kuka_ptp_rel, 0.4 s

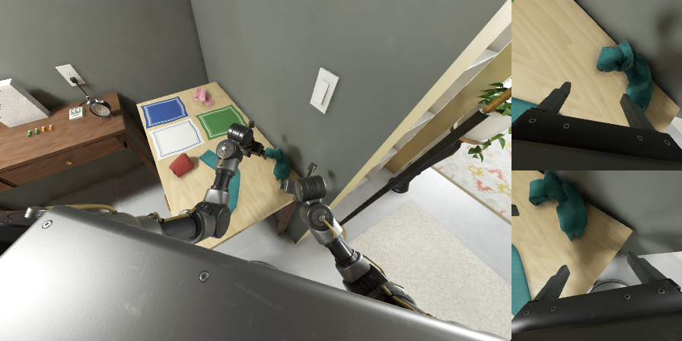R joints 17 6 -47 109 24 -93 22, 491 -47 860, 45 12 -88, 7 -99 -10, 105. L joints 25 -9 5 87 -19 -88 3, 634 157 868, 40 -17 -90, -25 -96 7, 91. Torso joints 805. Base. Head 15 55. Camera 117 18 1490, 55 15 -82, 26 -97 0

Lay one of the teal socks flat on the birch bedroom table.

R: PTP_REL {A1 7.33, A2 -10.01, A3 5.37, A4 -19.37, A5 -4.18, A6 5.09, A7 -1.99}
L: PTP_REL {A1 11.30, A2 1.43, A3 -2.23, A4 -21.27, A5 -2.75, A6 6.00, A7 -6.63}
